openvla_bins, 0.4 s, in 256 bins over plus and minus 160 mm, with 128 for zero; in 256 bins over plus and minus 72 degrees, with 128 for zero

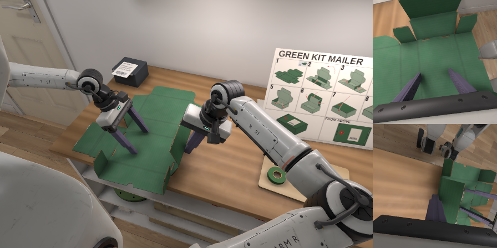R 7 78 704, -33 56 76, -91 -41 -10, 0. L -167 56 792, 42 69 59, -28 72 -64, 89. Base. Camera 647, 0 -67 -75

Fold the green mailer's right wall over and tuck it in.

132 129 128 130 123 133 0 128 128 128 128 128 128 179 128 128 128
